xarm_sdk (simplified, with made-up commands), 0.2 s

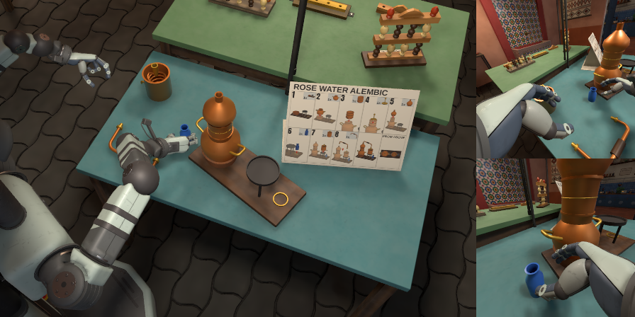R 608 87 90, 55 52 -65, 68 -73 0, 56, tips 12 5 104, 20 74 106, 6 74 105, -8 34 55. L 491 352 237, 0 -65 -76, -100 -1 1, 45, tips 12 -11 105, 20 -68 106, 5 -68 105, -8 -34 55. Base. Camera 120 -707 1427, 36 38 -85, 74 -67 1
right.set_servo_cartesian([608.0, 87.1, 90.3, 179.9, -49.4, 43.2])
right.set_gripper_position(589)
right.move_thumb(12.2, 5.3, 104.5)
right.move_index(19.8, 73.7, 105.6)
right.move_middle(5.6, 73.8, 105.2)
right.move_ring(-8.5, 33.9, 55.4)
left.set_servo_cartesian([491.4, 352.1, 236.7, 179.5, -40.4, -89.1])
left.set_gripper_position(470)
left.move_thumb(12.3, -11.1, 104.6)
left.move_index(20.3, -68.1, 105.6)
left.move_middle(5.1, -68.4, 105.5)
left.move_ring(-8.2, -33.6, 55.3)
base.move(0.0, 0.0, 0.0)

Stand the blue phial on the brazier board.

right.set_servo_cartesian([616.5, 95.8, 76.4, 180.0, -49.7, 43.4])
right.move_thumb(12.3, 5.1, 104.5)
right.move_index(19.7, 73.8, 105.6)
right.move_middle(5.5, 73.9, 105.2)
right.move_ring(-8.5, 33.9, 55.5)
left.set_servo_cartesian([491.6, 352.5, 236.4, 179.5, -40.4, -89.1])
left.set_gripper_position(474)
left.move_thumb(12.4, -10.8, 104.6)
left.move_index(20.3, -68.3, 105.6)
left.move_middle(5.1, -68.5, 105.4)
left.move_ring(-8.2, -33.6, 55.4)
base.move(0.2, -0.1, 0.0)
